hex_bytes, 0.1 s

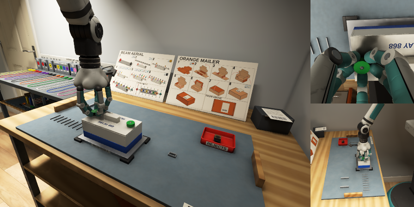R -195 232 471, 0 100 1, 13 1 -99, 23, tips 0 -19 147, 18 -5 147, 12 15 147, -12 16 147, -18 -8 147. Base. Camera 338, 2 38 92, 100 -5 0

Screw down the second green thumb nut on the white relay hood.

8008008007F780A687D6B8007E27FC8187F37FB80E8148027F18108037EE7FE800800800800
